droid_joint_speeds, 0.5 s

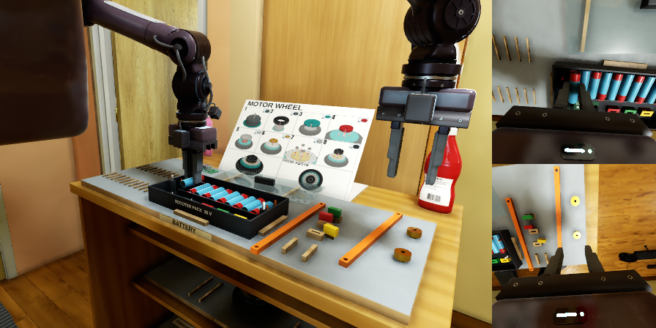R joints 131 57 -138 102 -74 18 129, 474 -352 157, 0 0 -100, 0 -100 0, 40. L joints 99 26 -113 100 -70 4 163, 461 93 56, 0 0 -100, 1 -100 0, 17. Torso joints 799. Base. Camera -25 -410 280, 78 57 -26, 59 -80 3

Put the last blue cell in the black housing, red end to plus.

[0.00, 0.00, 0.00, 0.00, 0.00, 0.00, 0.00, 0.63, -0.02, 0.00, -0.01, -0.01, 0.01, -0.01, -0.01, 0.71, 0.000, 0.000, 0.000, 0.000]
